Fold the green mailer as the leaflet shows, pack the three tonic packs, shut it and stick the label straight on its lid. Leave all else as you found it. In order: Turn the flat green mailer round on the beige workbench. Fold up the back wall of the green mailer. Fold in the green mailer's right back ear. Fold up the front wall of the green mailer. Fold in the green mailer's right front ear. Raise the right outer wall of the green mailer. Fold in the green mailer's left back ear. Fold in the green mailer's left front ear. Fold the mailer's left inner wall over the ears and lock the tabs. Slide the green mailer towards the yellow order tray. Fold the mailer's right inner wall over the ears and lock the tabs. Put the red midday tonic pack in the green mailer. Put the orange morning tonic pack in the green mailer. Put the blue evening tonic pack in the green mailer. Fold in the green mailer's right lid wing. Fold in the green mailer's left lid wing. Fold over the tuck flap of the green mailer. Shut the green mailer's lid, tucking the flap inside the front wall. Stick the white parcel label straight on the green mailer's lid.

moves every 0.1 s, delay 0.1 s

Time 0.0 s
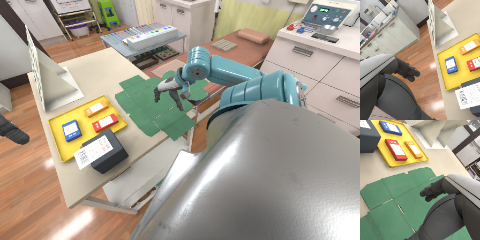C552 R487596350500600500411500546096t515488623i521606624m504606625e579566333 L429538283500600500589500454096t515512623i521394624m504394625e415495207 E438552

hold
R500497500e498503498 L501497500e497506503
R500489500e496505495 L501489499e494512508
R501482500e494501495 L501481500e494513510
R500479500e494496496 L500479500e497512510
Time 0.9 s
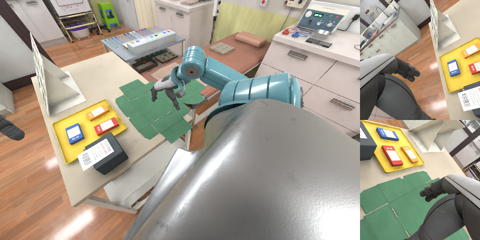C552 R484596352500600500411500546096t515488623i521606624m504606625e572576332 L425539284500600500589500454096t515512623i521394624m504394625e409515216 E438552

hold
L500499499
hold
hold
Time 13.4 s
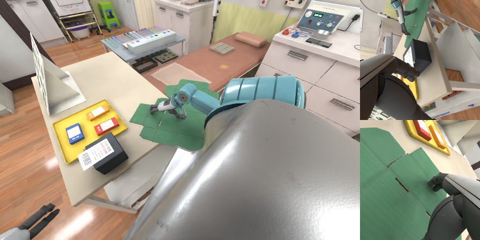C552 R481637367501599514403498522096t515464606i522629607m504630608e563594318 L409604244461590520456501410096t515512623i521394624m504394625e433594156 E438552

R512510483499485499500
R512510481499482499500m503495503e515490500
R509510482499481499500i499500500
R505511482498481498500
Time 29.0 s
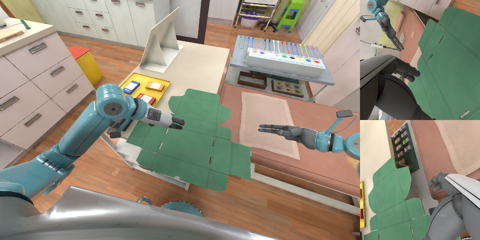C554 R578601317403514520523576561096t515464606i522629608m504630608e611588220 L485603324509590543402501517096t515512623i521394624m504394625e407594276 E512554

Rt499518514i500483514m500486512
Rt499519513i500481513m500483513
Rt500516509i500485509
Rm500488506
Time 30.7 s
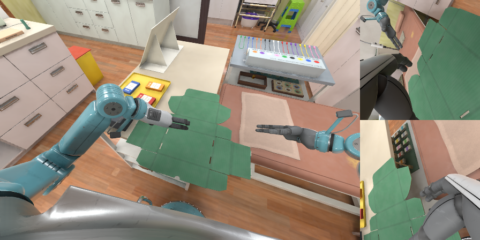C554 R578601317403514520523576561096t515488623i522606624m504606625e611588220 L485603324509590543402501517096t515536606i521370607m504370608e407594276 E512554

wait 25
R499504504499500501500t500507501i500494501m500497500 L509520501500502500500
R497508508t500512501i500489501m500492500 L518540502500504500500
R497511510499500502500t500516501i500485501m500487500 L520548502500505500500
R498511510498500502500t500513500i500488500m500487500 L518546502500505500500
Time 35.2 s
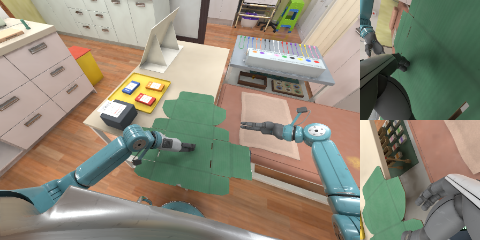C554 R573621336402503520513584552051t515514624i521580625m504581625e600593242 L493636317509589544401502516096t512537606i519368605m504370608e410602259 E512554

Lt513499501i508506505
Li507506505
R499502501 Li507507505
R493513502500500501500 L497509497500500500500t512499501
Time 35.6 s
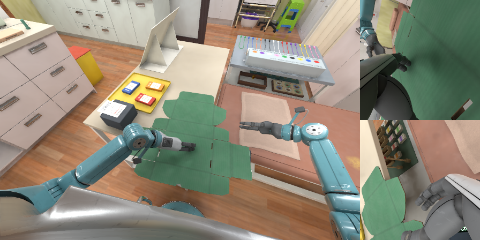C554 R573621336402504520513585551051t515514624i521580625m504581625e600593242 L493636318509589544401502516096t514537606i521369606m504370608e410602260 E512554

R485523504501501502500 L497510497502500500500t512498501
R480525505501501502500 L497510496504500500500i507507504
R477520505500500502500 L497510496504499500500
R475511505 L497510496503499500500i507508505
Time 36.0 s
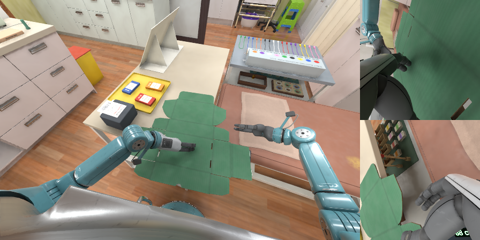C554 R565630338402500520511585552051t515514624i521580625m504581625e594596244 L493636318510586550401502516096t515537605i521369606m504370608e409602257 E512554

R474505505 L497510497503500500500t511497502
R473501505 L497510497504500500500
R472500505 L497511496504500500500
R472500506 L497511496504500500500
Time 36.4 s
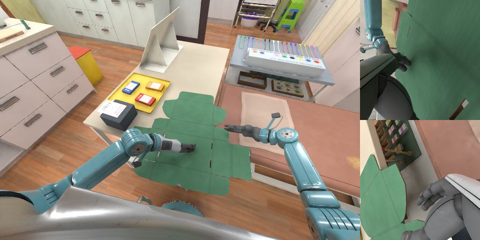C554 R555631339402500520511585552051t515514624i521580625m504581625e589599245 L493636318511583554401503517096t515537605i521369606m504370608e408602255 E512554

R473500506 L497511496503500500500t511496502i507509506
R473500505
R474498504501500500500
R482487501503500499500
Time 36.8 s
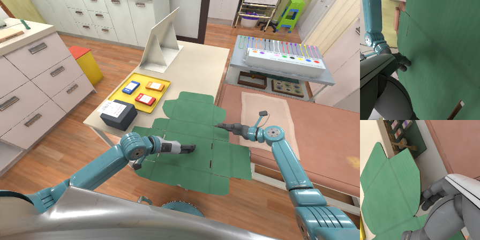C554 R544631342402500520511585552051t515514624i521580625m504581625e584600246 L493635318512580558401503517096t514537605i521369606m504370608e408602253 E512554

R492476496505500498500 Li508509507
R497470490510500495500
R496470486514500494500 Lt511497501i508510507
R495473481516499493500i500494500
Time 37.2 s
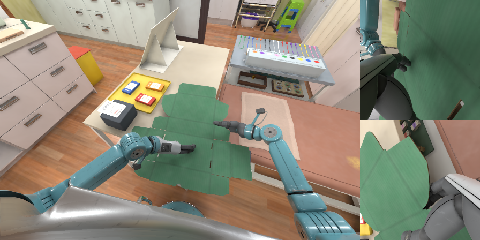C554 R540621339402503520515578561054t515514624i521585625m504581625e587602239 L493635318513580558402503517096t514537606i521369607m504370608e408602253 E512554

R494477477517499493500m500499500 L497511498499499501500
R493481472517498492500i500493500m500497500 Lt510497501
R492486469517498492500i500493500
R491492467517497492500m500496500
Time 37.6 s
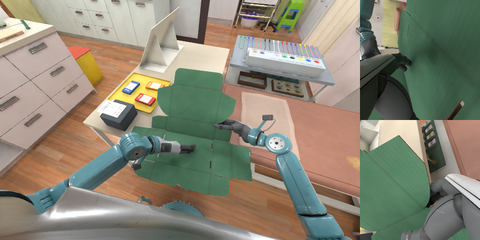C554 R538612329403510521522559578054t515514624i521581626m504583626e589603225 L493635318513580558402504517096t514537605i522369607m504370608e407602253 E512554

R491498465518497492500m500495499 Li506511506
R492504465518497492500
R492509465517496492500m500494499 Lt509498501
R492515466517496492500i500502500
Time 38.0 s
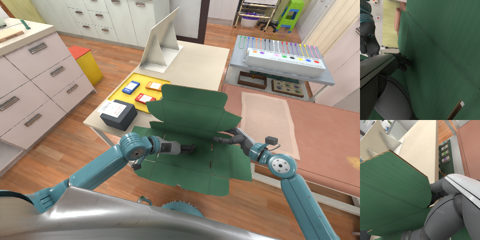C554 R535612315403516521525533591051t515514624i521577625m505583625e590602209 L493635318513580558402504517096t514537605i522369606m504370608e408602253 E512554

R494518470516496492500i500503500m499494499
R497513481510497495500i500503500m499494499 L497511498
R499506495503499498500m499494499 Lt509498501i505511507
R502500512499500498500m499493499 Li505512507
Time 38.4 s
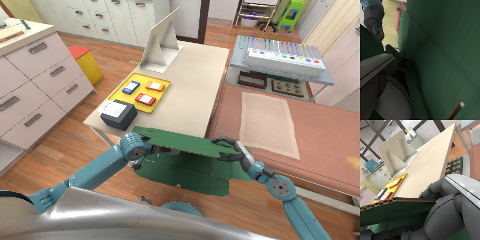C554 R533616305404520520523512596052t515514624i521579625m504583626e591599202 L493635317513580558402504517096t514537605i522370606m504370608e407602253 E512554

R505496525498500498500m499492499
R509497532498500498500
R510502532499500498500m500498500
R512509529m500499500 Li505512507
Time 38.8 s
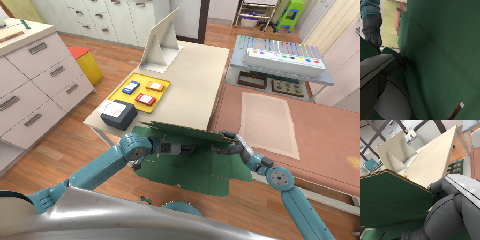C554 R535615315405523520523513596049t515514624i521580625m504576625e592601213 L493635317513580558402504517096t514537605i522370606m504370608e407602253 E512554

R514516525m500501500 Lt509498501
R516522520m500502500
R516524514m500503500
R511516507m500503500
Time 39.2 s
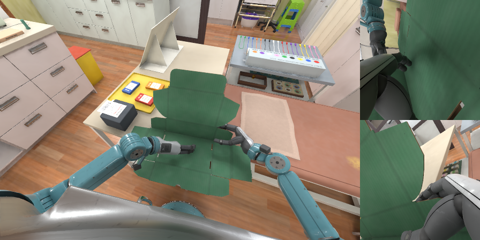C554 R541622324405524520523513596050t515514624i521580625m504577625e591602221 L493635317513580558402504517096t513537605i522370607m504370608e407602253 E512554

Rm500503500 Li504512508
R501501501
hold
R502501500 L497511499
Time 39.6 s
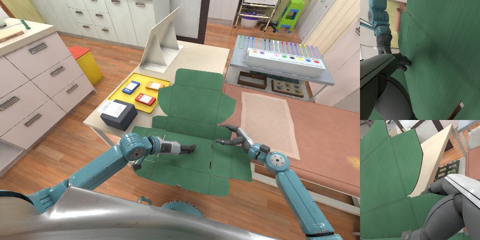C554 R543625325405524520524513596051t515514624i521580625m504580625e590603221 L493635317514580558402504518096t513537605i521370607m504370608e407602253 E512554

R508502497499500498500 L497511500495499503500
R515504493499500496500 L497511500489499504500e508503508
R520504492499501495500 L498510500487499505500
R519503490499501496500 L498510501487499505500
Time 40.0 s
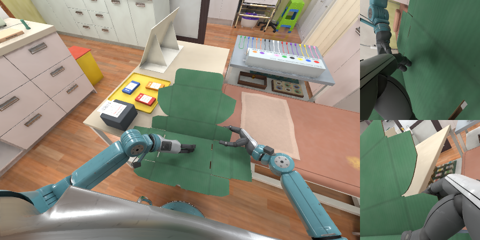C554 R549626323406529520525513596051t515514624i521580625m504580625e594601218 L493636317512587549402503517096t513537605i521370607m504370608e409602257 E512554

R509493484 L498510501487499505500
R499483478 L497510501486499505500i505512507
R488480476500500499500 L497510500486498505500
R479483478499501498500 L497510500487499506500
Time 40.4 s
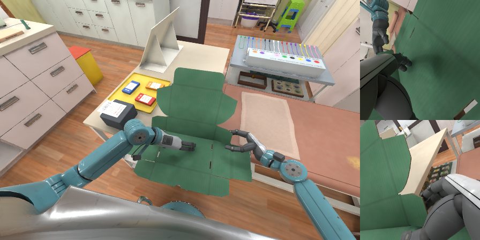C554 R549621314407531521526513596052t515514624i521581626m504581625e598597210 L493636317508594532401503517096t515537605i522370607m504370608e412602264 E512554

R469488482499502497500e491502483 L498510500487499505500t507498501
R464493488499502495500e474512487 L498510500487499505500
R463500497498503494500 L497510500487499506500i503512506
R464506505498504494500 L497509500488499505500t505497501i502512506
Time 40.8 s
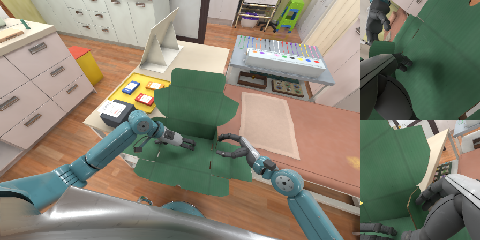C554 R536618309410538524530513594052t515514624i521581625m504581625e589601204 L493636317504599515401502517096t517538605i523371607m504369608e416601271 E512554

R467511514498504494500 L497509499492499504500t504497501
R472513518499503494500i500499499 Li501511506
R484509513499502495500 Lt503497501i500510506
R497503504500501498500i499500500 L497509498499500503500t502498501m500501501
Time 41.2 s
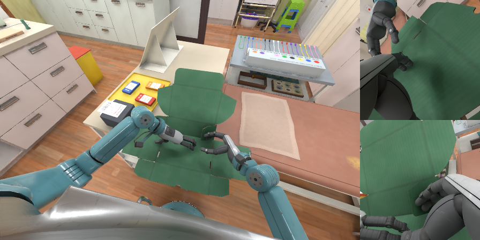C554 R525623315415545527536512593051t515514624i521579625m504580625e574607208 L494636317503600508401502516096t517537605i524372608m504369607e418601273 E512554

R516493494506502498500i500501501m501500501 Li499509505
R530486486513504497500
R531487476516505497500 Lt502498501i499508505m501502502
R526493467516505497500 Lt501498501i498508505
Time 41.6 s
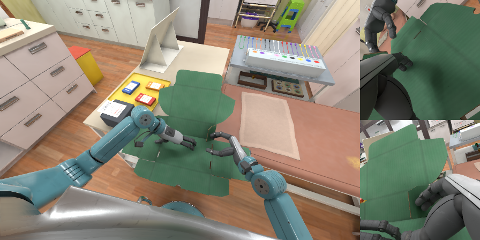C554 R534618309418543538540497591052t515514624i521580626m505580626e580603199 L493636317503600507401502517096t516537605i523372608m503369607e418601273 E512554

R519499460516506497500
R513504456517506497500 Li498507505
R504505457517506497500 Li498507505
R497505460517505497500 Lt501498501m502503502
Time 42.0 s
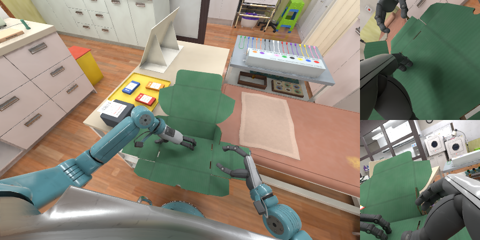C554 R540618292424536554547473584052t515514624i521580626m505580626e589591181 L493636317503600507401502516096t516537605i522372608m503369608e418601273 E512554

R492505463517505497500 Li498506504
R489504465517506497500 Li498506504
R488504465517506497500
R487504465517505497500 Li498505503m503503502
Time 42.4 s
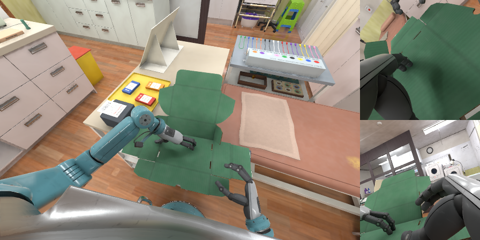C554 R536620275432523569552449568052t515514624i521580626m505580626e587587174 L493636317503600507401502516096t515537605i522372608m503369608e418601273 E512554

R487505465517505497500
R487509468517506497500 Lt501498501i497505503m503504503
R484519476516506497500
R481528487516505497500
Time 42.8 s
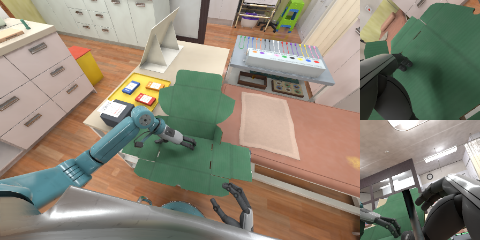C554 R531624264438510578555434552052t515514624i521580626m505580626e578590174 L493636317503600508401502516096t515537605i521372608m503369608e418601273 E512554

R478528503513504497500 Li498504502
R477523518509503498500 Lm504505503
R478512533505501499500
R480502540 Li498503502
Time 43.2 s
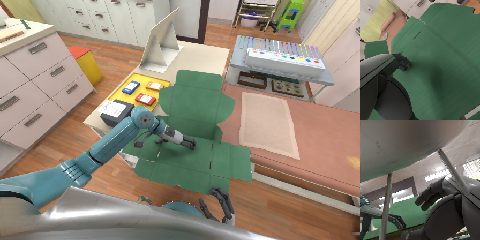C554 R522632269442499581555426538052t515514624i521580626m505580626e565601186 L493636317503600508401502516096t515537605i521372608m504369608e418601273 E512554

R488488529
R496477514498500499500 Li499502501m503506503
R501472508495500497500 Li499502501
R502470513492500494500 Lm503506504
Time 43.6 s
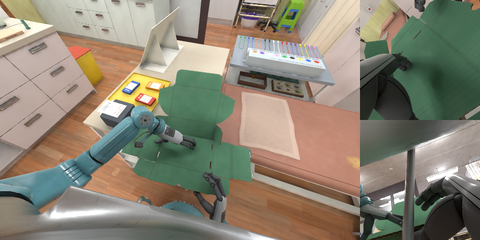C554 R518625278441503581553426541057t513509624i521580626m505580626e565600185 L493636317503600508401502516096t515537605i520372608m504369607e418601273 E512554

R502472519490500493500
R503476524489501493500t503508501 Lt501498501i499501501
R504482528489501493500t503510501 Lm503507504
R504487531490501493500t503511501 Li500501501
